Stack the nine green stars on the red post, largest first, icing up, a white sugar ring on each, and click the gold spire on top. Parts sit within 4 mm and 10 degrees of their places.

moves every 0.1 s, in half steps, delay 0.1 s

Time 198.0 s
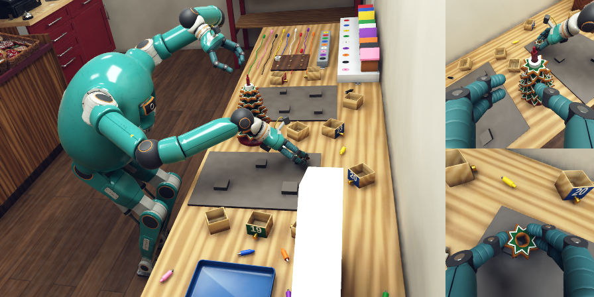C534 R531704529573568503519484403031t500475645i512518645m488528647e416678515 L487650601561564453427522435040t500529646i512472647m488472647e469636695

R500480498t500501500m500494499 L501494534
R500484498i500503501m500495499 L500498516
R500490500
hold
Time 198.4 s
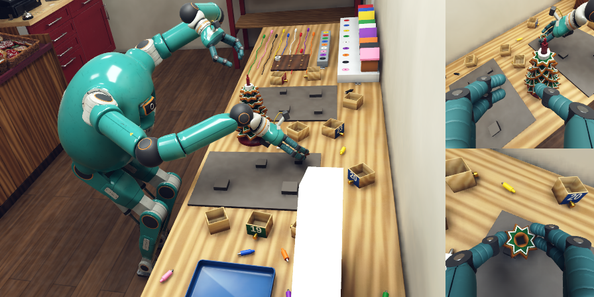C534 R531700528573568503519484403034t500474646i512523646m488527647e417676515 L487649608561564453427522435040t500529646i512472647m488472647e468637703

Rt500502499i500501500
Rm500496499
Rt500501500
R500498502t500504499i500499499m500494498 L500500502
R496490506500496500500t500506498i500497499m500492498 L504504510500498500500
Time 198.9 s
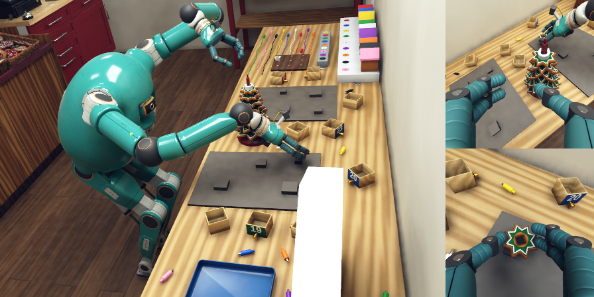C534 R531700529573568503519484403035t500473646i512524647m488527647e417676515 L487649608561564453427522435040t500529646i512472647m488472647e468637703

R490478512500490500500t500507498 L509508522500492500500
R481460525500482500500t500507498i500497499m500492498 L515514542500486500500
R473444535500474500500t500507498m500491498 L520522559500480500500
R467430543498468500500 L526530575500476500500
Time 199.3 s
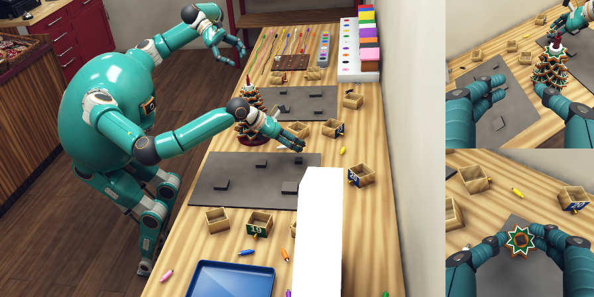C534 R528693533572568510529483406032t500474645i512521645m488527647e416674514 L489651614564564458432522430040t500529646i512472647m488472647e467637707

R462420551498464500500 L531534585500472500500
R460418553498464502500 L531534589500470500500e482510557
R462418553500462502500 L531532589500470500500e478508559
R462418551500462500500 L533534589500470500500e476508555
